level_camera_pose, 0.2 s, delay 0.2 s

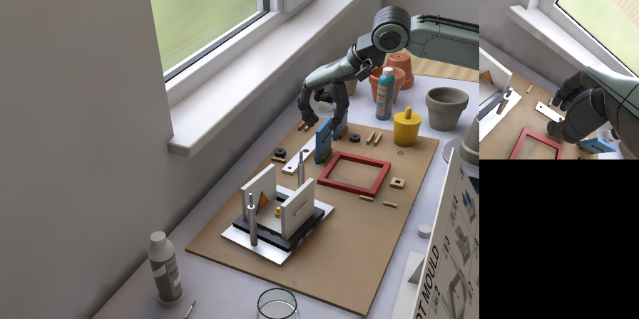R 152 547 978, -3 100 3, -83 -4 55, 31, tips 20 31 148, 30 81 150, 8 81 150, -13 48 79. Camera 1478, -4 55 84, 100 7 0
R538637494497600503417496555031t500500500i500500500m500500500r500500500

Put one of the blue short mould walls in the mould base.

R548639518498600503416496554030i500501500m500501499r500500499
